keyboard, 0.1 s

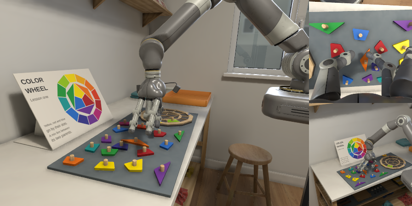R 8 252 723, 7 100 -7, -37 -4 -93, 32, tips 0 -28 176, 30 124 157, 0 27 179, -30 124 157. Camera 341, 1 23 97, 100 -4 0

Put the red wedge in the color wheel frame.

> a8 f2 s22 l1
